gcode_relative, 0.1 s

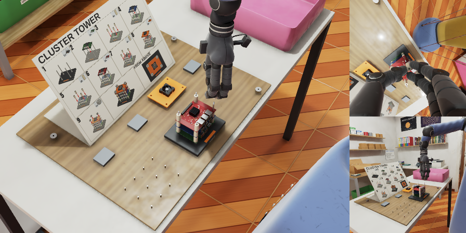R 538 -92 169, -14 17 -98, -92 35 19, 0, tips 0 -12 176, 15 13 178, -15 8 177. Camera -79 463 1088, 51 -35 -78, -57 -82 0

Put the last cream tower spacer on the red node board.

G91 G1 X0.8 Y0.0 Z-2.2 A0.0 B0.0 C0.0 S0.4
